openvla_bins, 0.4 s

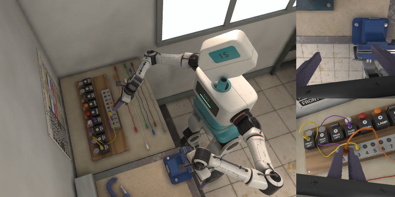R -204 58 1614, -54 60 59, 4 -68 73, 12. L 227 376 1289, 2 53 85, -45 -75 48, 128. Base. Camera 1576, -2 -53 -85

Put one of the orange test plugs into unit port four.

94 109 165 158 51 121 0 128 128 128 128 128 128 255 128 128 128
